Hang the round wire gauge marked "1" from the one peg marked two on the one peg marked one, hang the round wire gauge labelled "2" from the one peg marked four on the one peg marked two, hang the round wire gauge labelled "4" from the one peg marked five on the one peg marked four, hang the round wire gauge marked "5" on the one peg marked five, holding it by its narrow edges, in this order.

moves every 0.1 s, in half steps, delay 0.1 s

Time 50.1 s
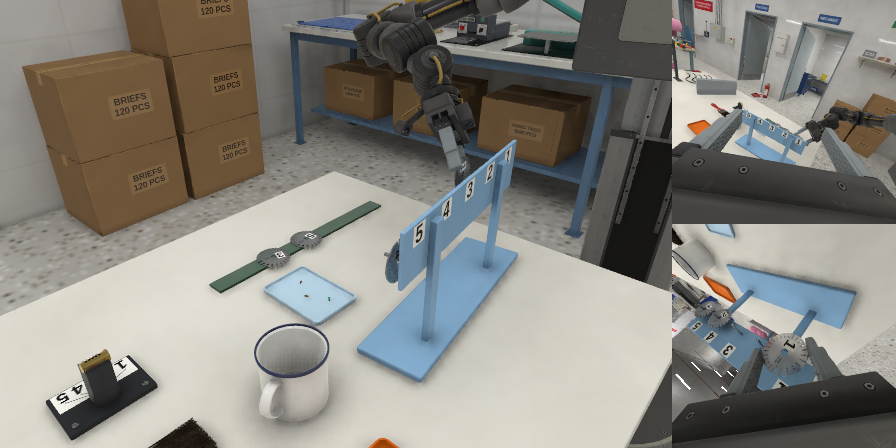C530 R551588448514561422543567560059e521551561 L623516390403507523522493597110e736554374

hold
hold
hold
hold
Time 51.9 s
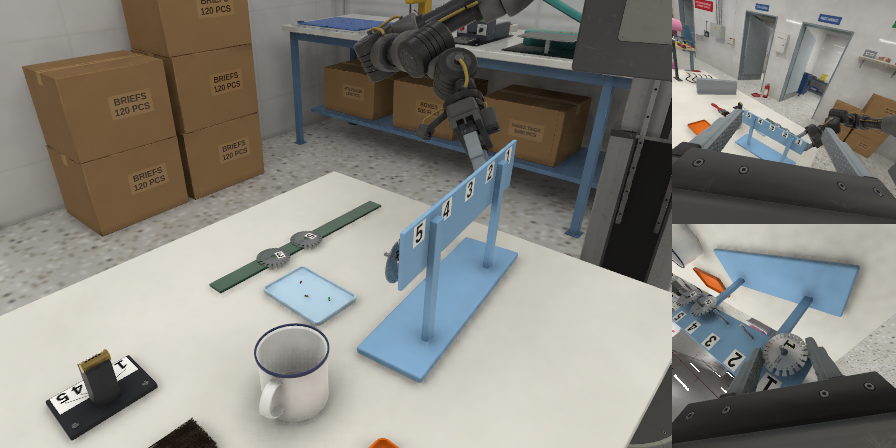C530 R558589442515561422543567561059e521558552 L623517390403507523522493597110e736554374

hold
R501500502500500500515
hold
R500500500
hold
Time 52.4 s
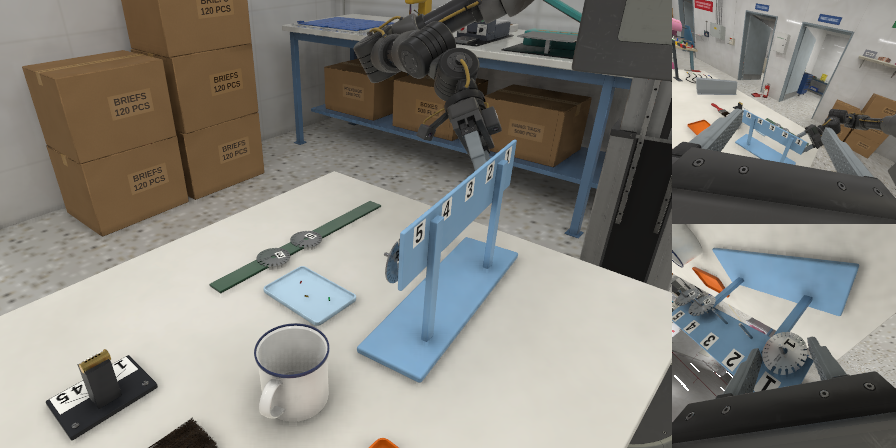C530 R559589442515561422543567561074e521558552 L623517390403507523522493597110e736554374

hold
hold
R492500507e496486514
R477500517
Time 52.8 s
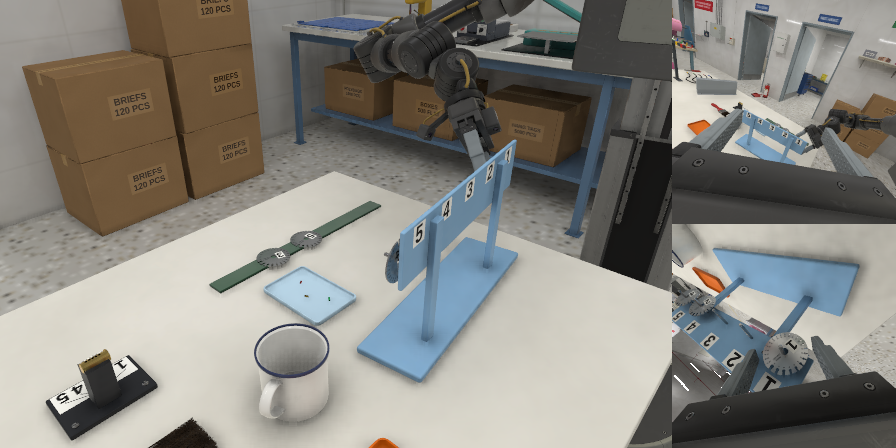C530 R559589442515561422543567561074e521558552 L623517390403507523522493597110e736554374

R453498522
R431500520
R421500493498500501500
R428500453496500502500
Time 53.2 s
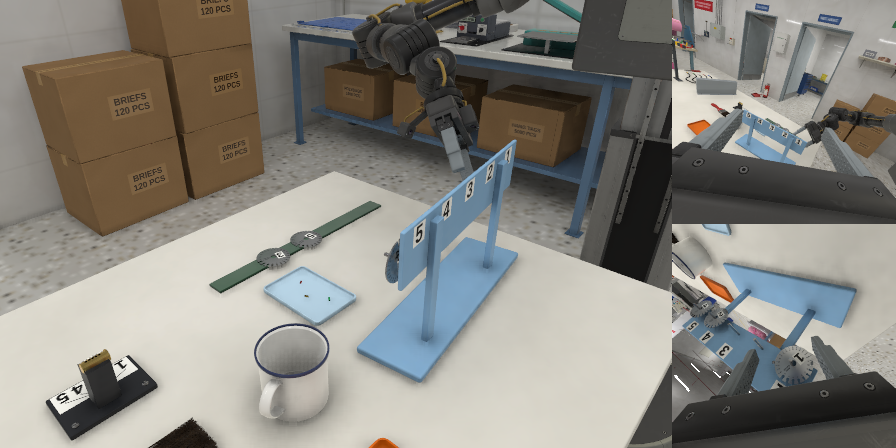C530 R546589445514561422543567560074e520551560 L623516390403507523522493597110e736554374

R438500420496500502500
R441500409496500502500
R441498409496500502500
R443498413497500504500
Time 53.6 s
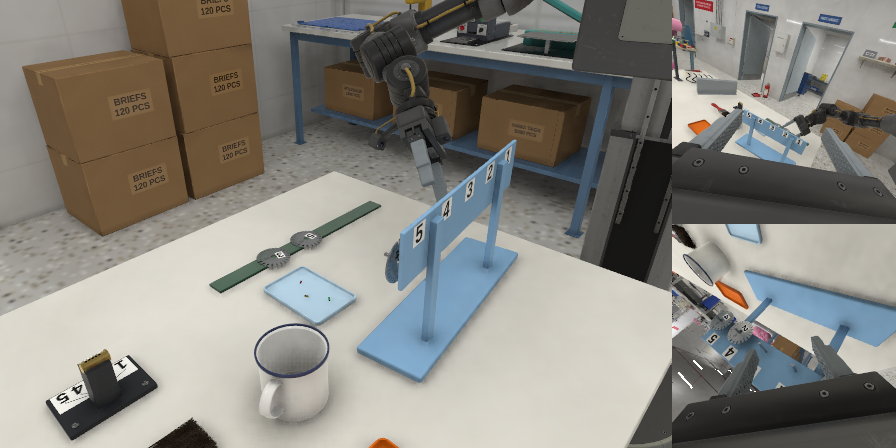C530 R535589430514559421542569559074e519555549 L623517389403507523522493597110e736554374

R443498413497500504500
R445500416497502504500
R451498424496502502500
R461498442
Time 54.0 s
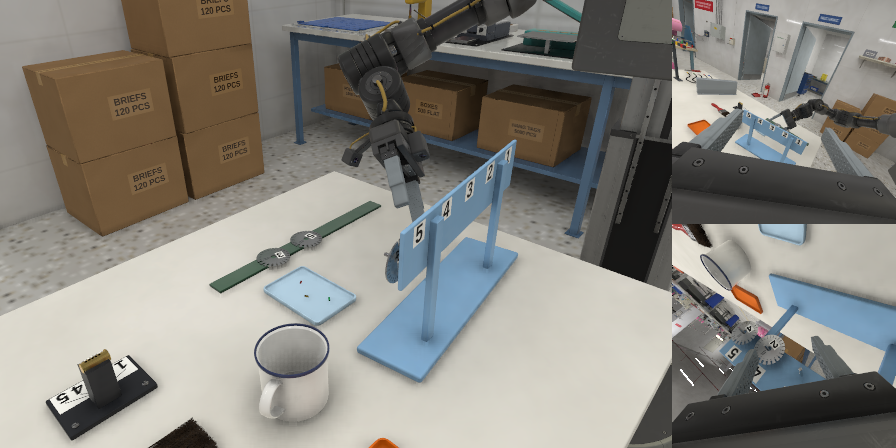C530 R523589413514558419541571558074e519558531 L623517390403507523522493597110e736554374

R473498460498500501500
R484498475
R491500487499502503500
R495500496
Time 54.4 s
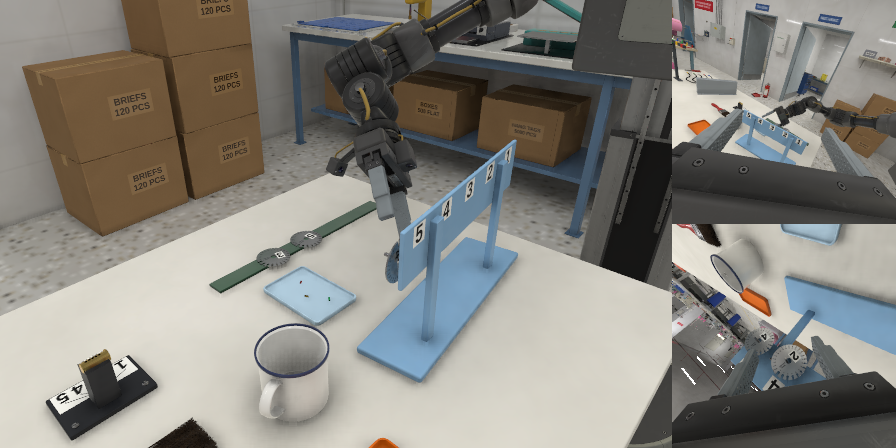C530 R518589405513557419540572557074e519558521 L623517390403507523522493597110e736554374

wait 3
R500500500
hold
hold
R515500490
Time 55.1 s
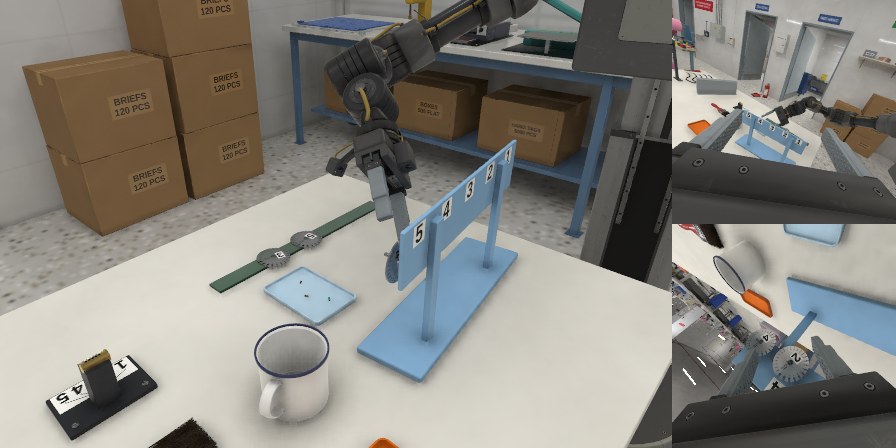C530 R518589405512557419540572557074e519558521 L623517389403507523522493597110e736554374

R529502477
R539502472
R537500473
R528500480
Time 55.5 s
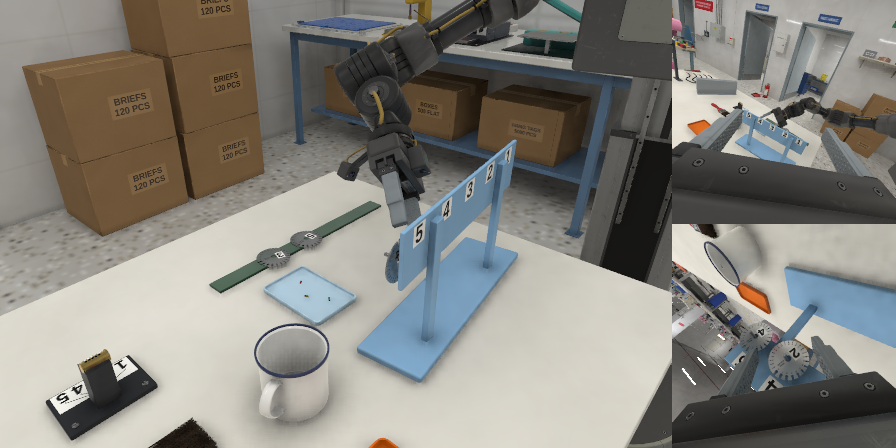C530 R524589400512557419540572557074e521560517 L623517389403507523522493597110e736554374

R518500488
hold
R502498499
hold
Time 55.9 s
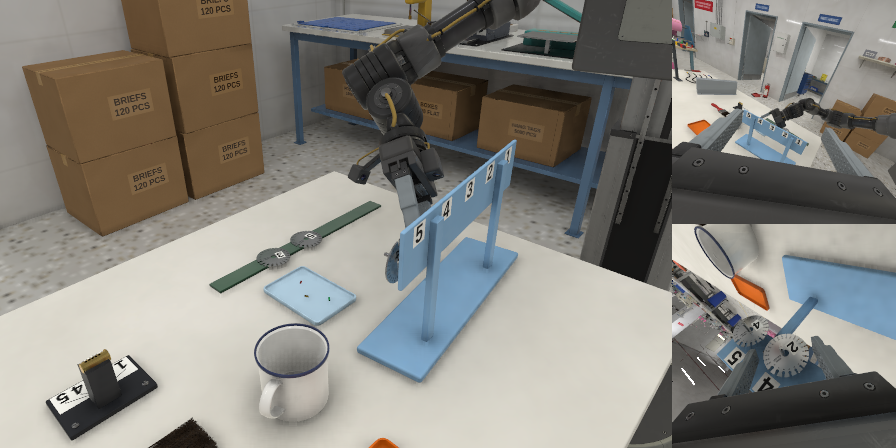C530 R527589398512557419540572557074e522560515 L623517390403507523522493597110e736554374

R500500500500500500472
R500500500
hold
hold
hold
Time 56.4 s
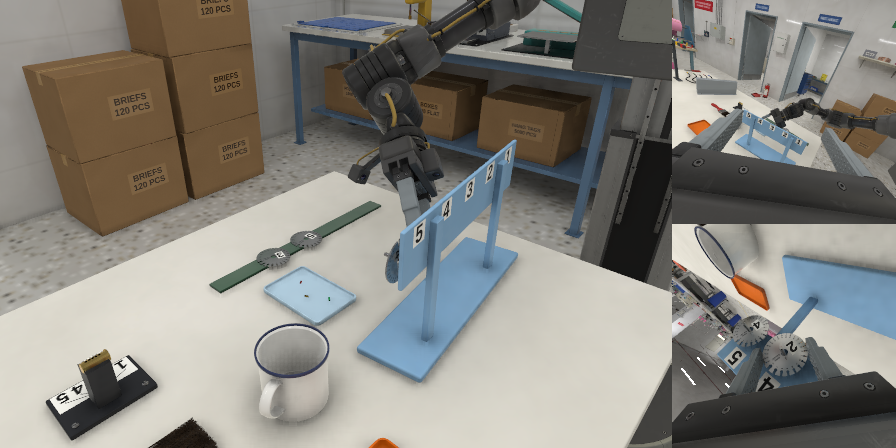C530 R527589398512557419540572557059e522560515 L623517390403507523522493597110e736554374

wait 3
R486498512
R472496524
R462498539
R466500551
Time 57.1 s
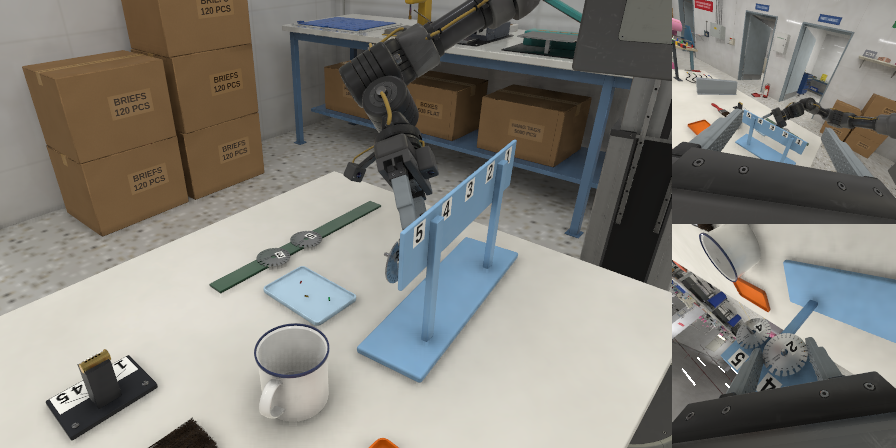C530 R524589400512557419540572557059e521559517 L623517389403507523522493597110e736554374

R496500566501500497500
R532498578503500496500
R556498585504498498500
R563496584504498498500
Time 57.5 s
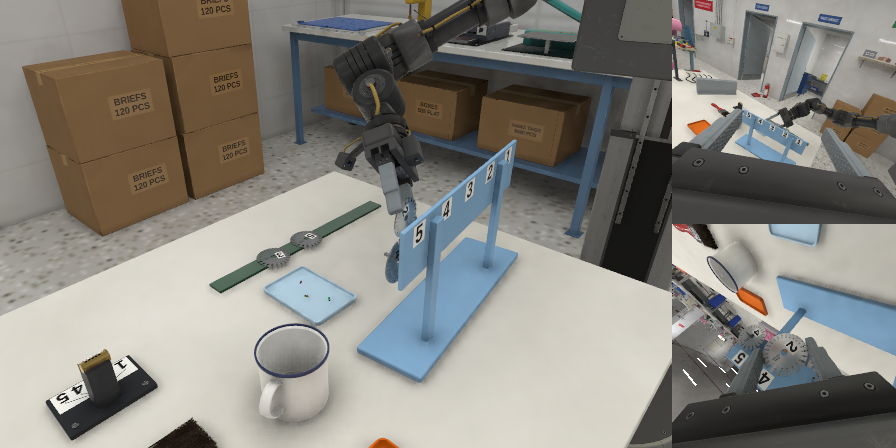C530 R523589413513557419541571557059e519558530 L623517389403507523522493597110e736554374

R562498580504500495500
R558498573
R551498552504498498500
R544500530
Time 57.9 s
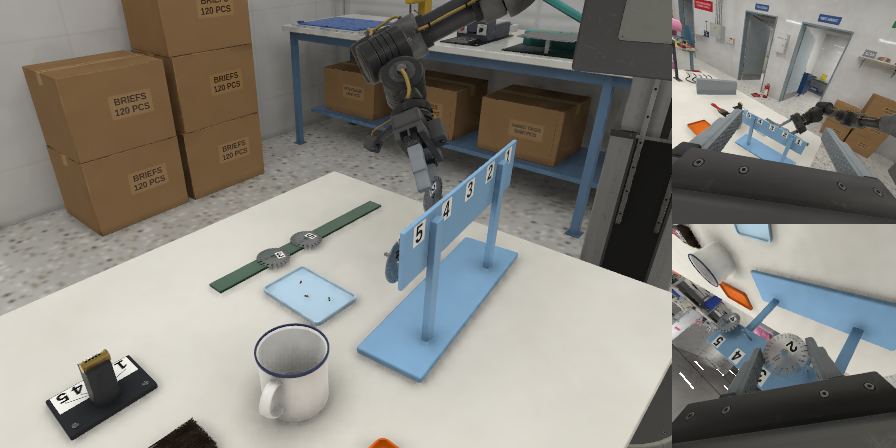C530 R536588431514559421543569559059e519556547 L623517390403507523522493597110e736554374

R531502510
R519502501
R510498497
hold
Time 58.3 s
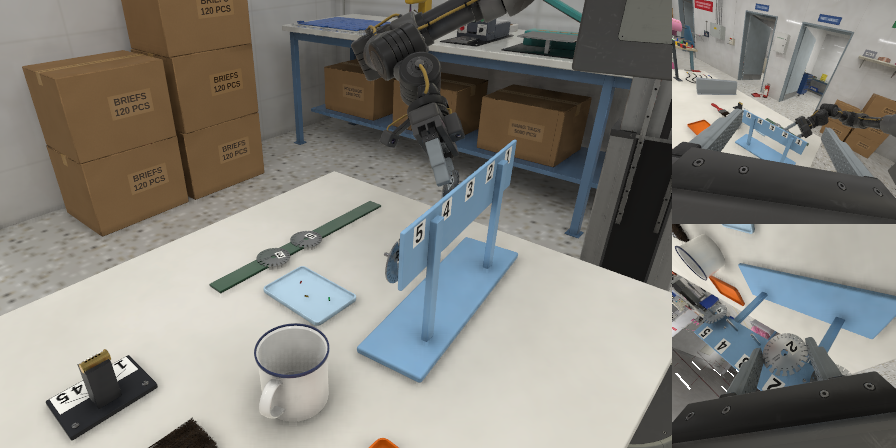C530 R542588433515560421542568560059e520557547 L623517389403507523522493597110e736554374

hold
R500500500
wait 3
R507502492
R514502483
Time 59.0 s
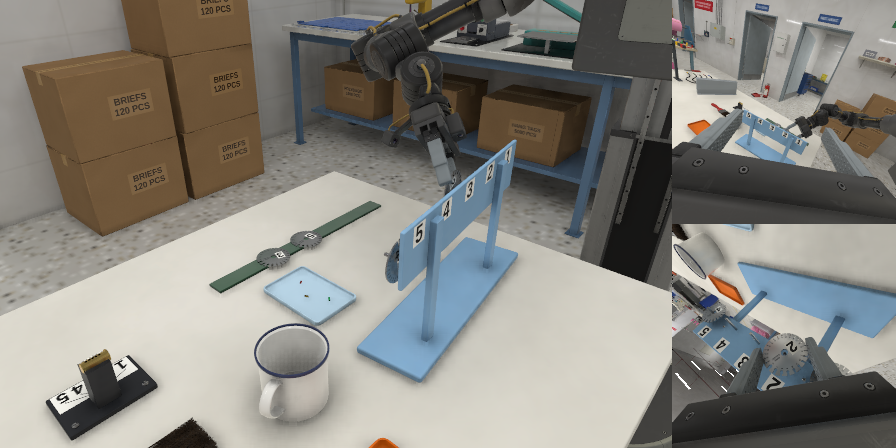C530 R542588433515560421542568560059e520557547 L623517390403507523522493597110e736554374

R521502479
R523500483
R520502487
R515502490
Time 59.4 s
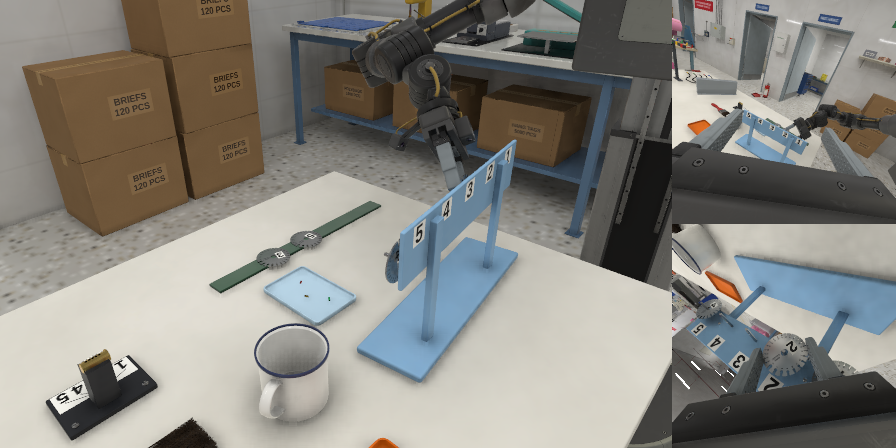C530 R546589429515560421542568560059e520559543 L623517389403507523522493597110e736554374

R509502495
R504500498
hold
hold
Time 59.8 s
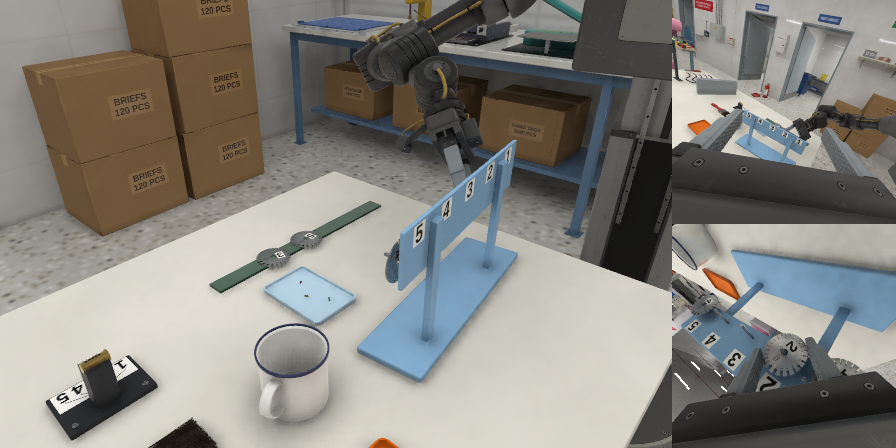C530 R548589428515560421542568560059e521561541 L623517390403507523522493597110e736554374

hold
R500500500499500498515
hold
hold
hold
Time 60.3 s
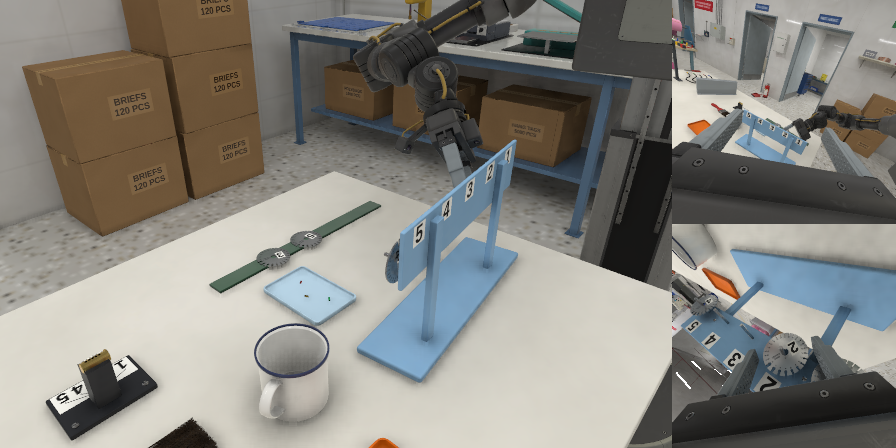C530 R548589428515560421543568560074e521561541 L623517390403507523522493597110e736554374

R492500507
R477500517
R454500523
R429498521
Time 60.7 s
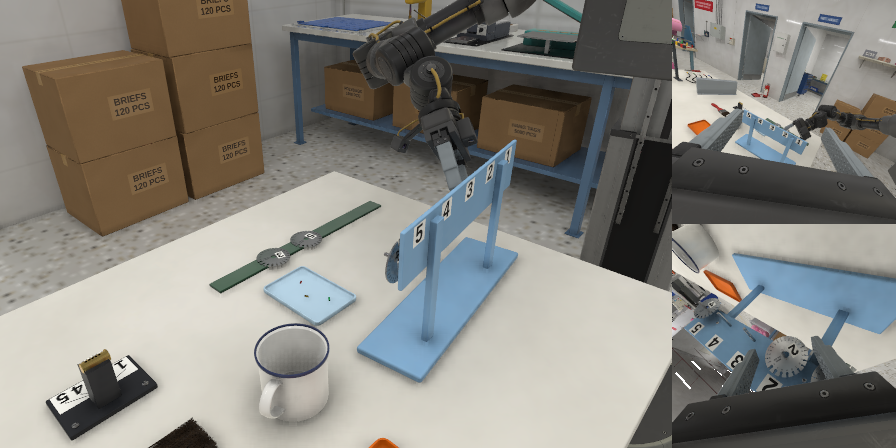C530 R543589430515560421542568560074e520559545 L623517389403507523522493597110e736554374

R421498493498502501500
R428500453497500504500
R438500420496500505500
R443500408
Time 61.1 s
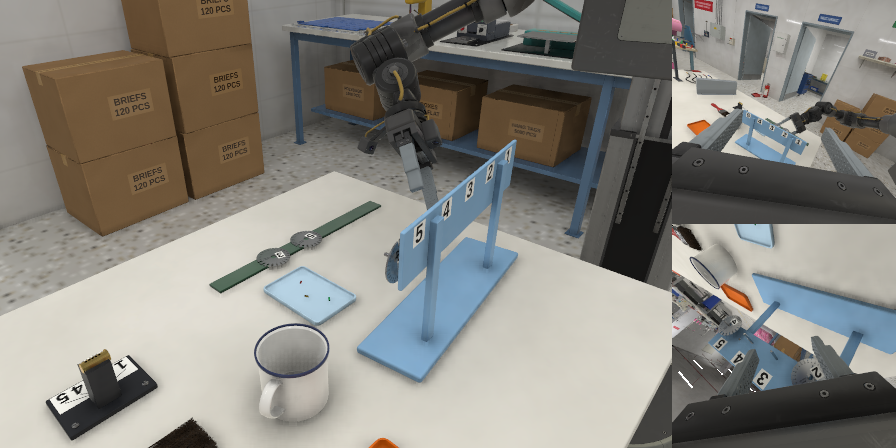C530 R530589426514559420541569559074e519557544 L623516390403507523522493597110e736554374

R445500409496502502500
R444498410495502503500
R443498413496500505500
R444498415496500505500
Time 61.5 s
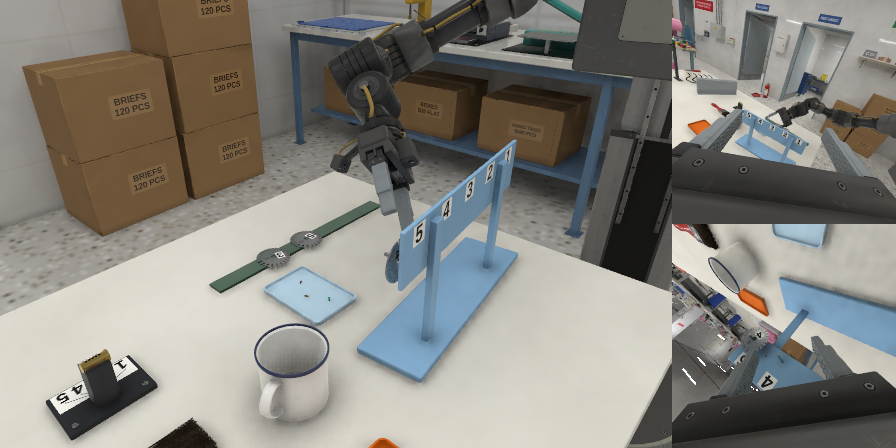C530 R518589407513557419541572557074e519559526 L623517390403507523522493597110e736554374

R450498422
R462500439497502504500
R472498458
R482498476
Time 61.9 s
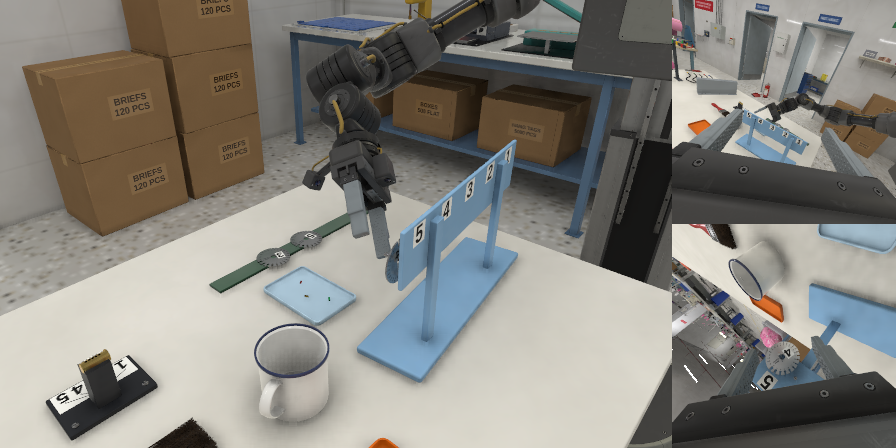C530 R508589392512555418539574555074e521555507 L623517389403507523522493597110e736554374

R490498485
hold
hold
hold
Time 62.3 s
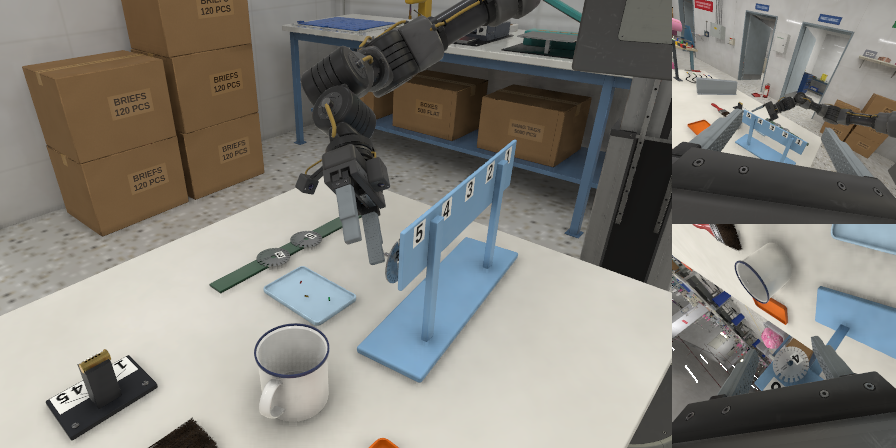C530 R507589390512555417539574555074e521554505 L623517389403507523522493597110e736554374

hold
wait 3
R517500489
R530500476
R541500471
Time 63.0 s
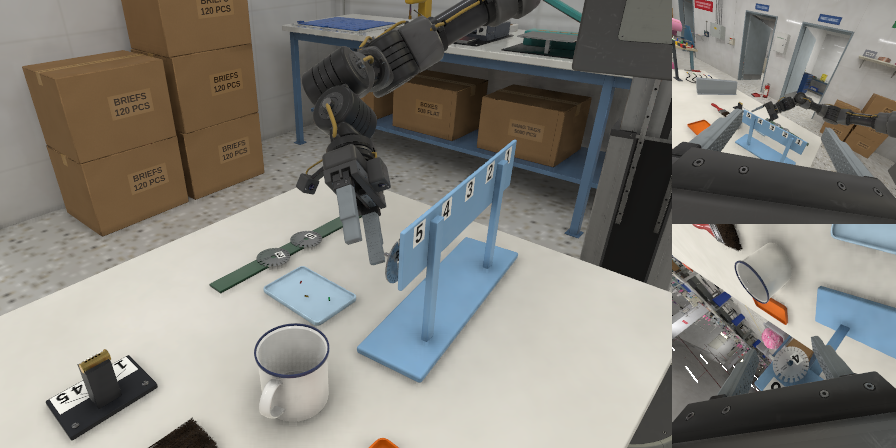C530 R508589389512555417539574555074e521554505 L623517390403507523522493597110e736554374

R537500473
R530500479
R517498489
R507498496
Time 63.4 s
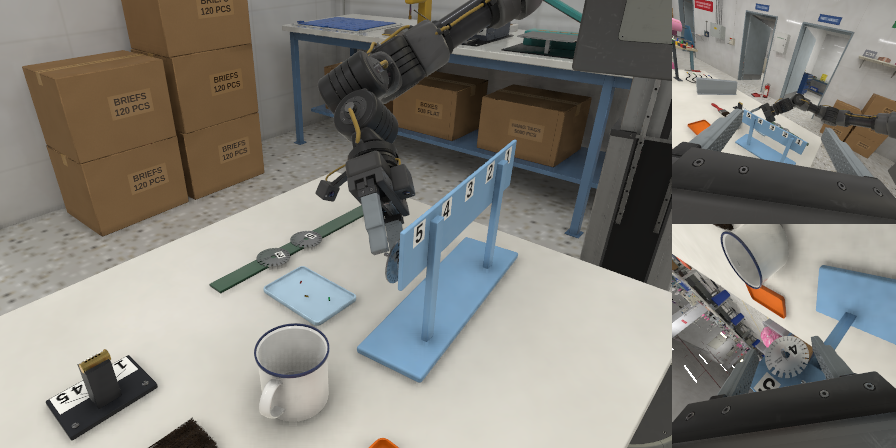C530 R516589384512555418539574555074e524556500 L623517389403507523522493597110e736554374

hold
hold
R500500500500500500472
hold
R500500500
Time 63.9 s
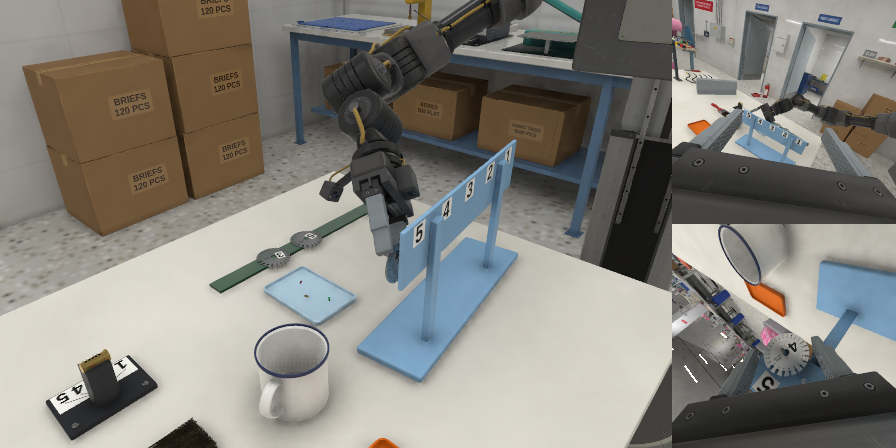C530 R516589383512555417539574555074e524556500 L623517389403507523522493597110e736554374

hold
hold
hold
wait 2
R486498512
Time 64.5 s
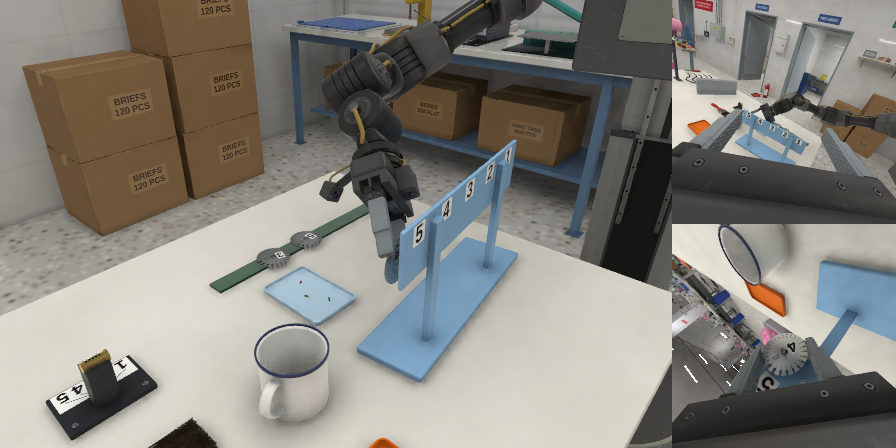C530 R516589383512555417539574555059e524556500 L623517390403507523522493597110e736554374

R469496526
R461496545
R467498557
R503498571501500497500
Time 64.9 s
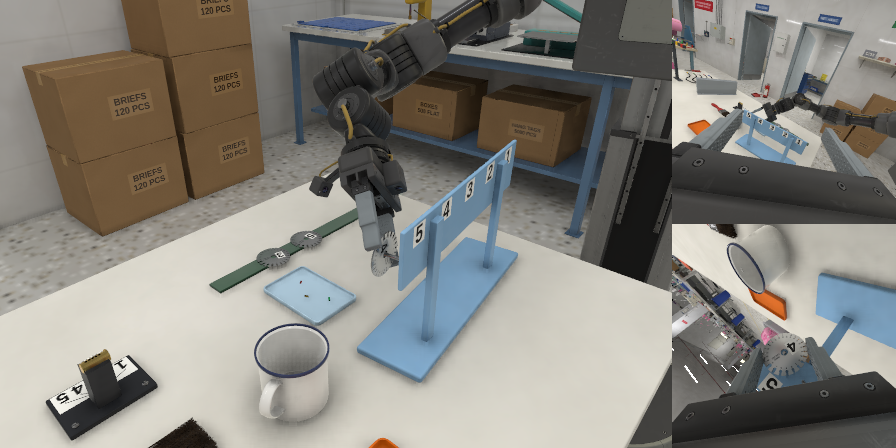C530 R511588388511555417539574555059e522555504 L623517389403507523522493597110e736554374

R539498575503500496500
R554498561
R549498539
R536500515502498499500
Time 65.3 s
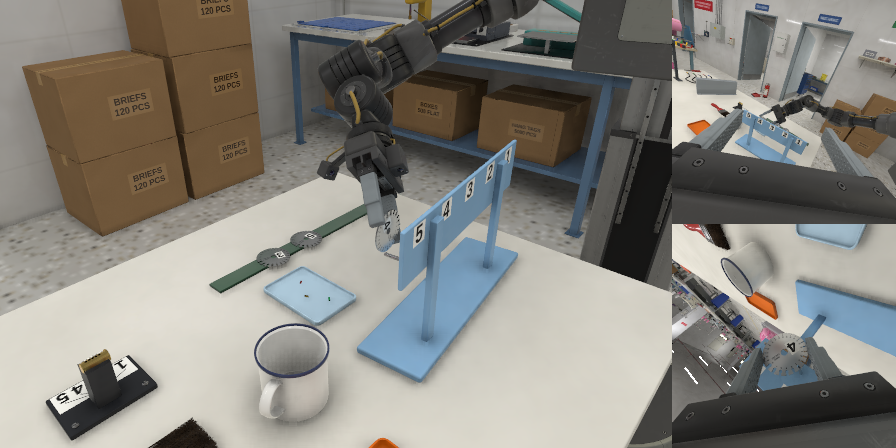C530 R517588403512556418540573556059e520559520 L623516390403507523522493597110e736554374

R523500501
hold
hold
hold
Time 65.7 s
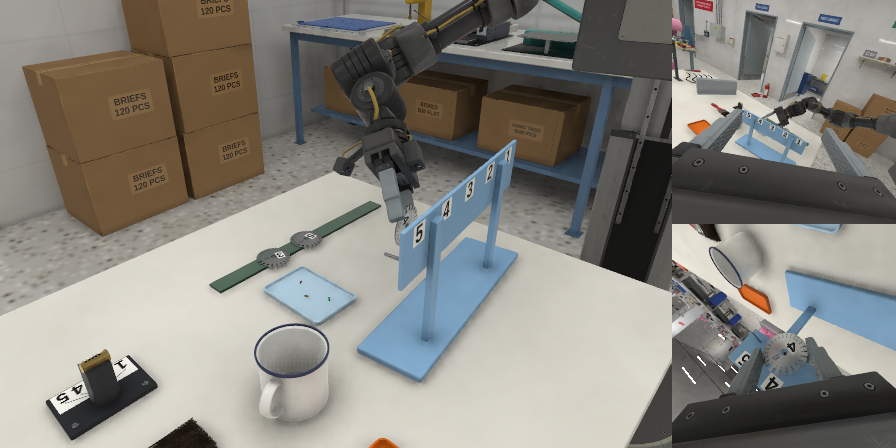C530 R521588404513557419540572557059e520559521 L623517389403507523522493597110e736554374

hold
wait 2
R502500499
hold
hold
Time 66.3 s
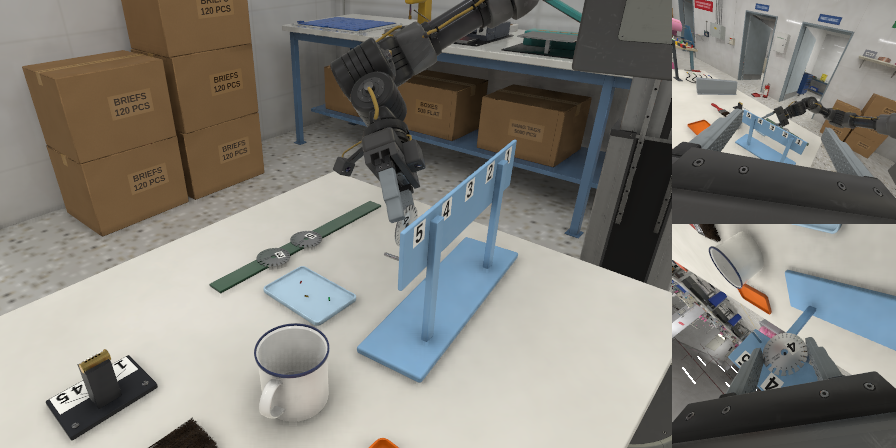C530 R521588404513557419540572556059e520559520 L623517390403507523522493597110e736554374

hold
R507500492
R515502485
R522502481e503500485
R524500482
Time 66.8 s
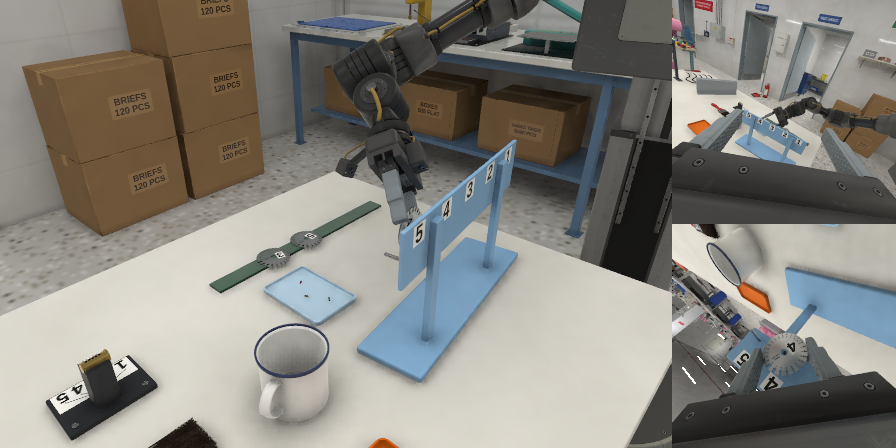C530 R522588402513557419540572556059e521560519 L623517390403507523522493597110e736554374

R522500486
R518502490
R509502495
hold
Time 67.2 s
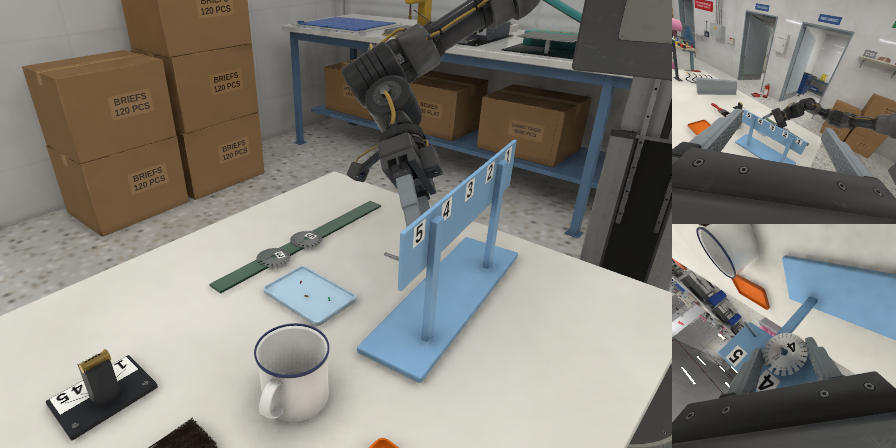C530 R527589399513557419540572556059e521560516 L623517389403507523522493597110e736554374

hold
hold
R500500500500500500515
hold
hold
